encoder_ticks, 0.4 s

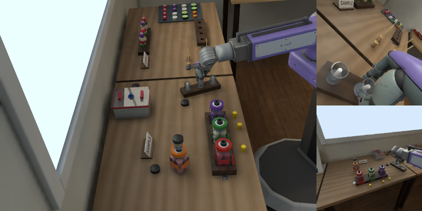R joints 11 85 36 -37 -87 95, 544 -210 59, 0 0 -100, -23 -97 0, 25, tips 15 23 122, 23 63 123, 6 64 123, -8 30 72, -16 31 62. Torso joints 684. Base. Camera 1130 1054 1071, -21 -74 -64, -93 34 -9
2175,3016,36,1628,1053,3125,25,15,23,122,23,63,123,6,64,123,-8,30,72,-16,31,62,684,0,0,2048

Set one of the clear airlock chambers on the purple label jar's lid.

2174,3031,35,1628,1041,3116,10,16,35,119,23,58,122,6,58,121,-8,28,66,-16,30,58,684,0,0,2048
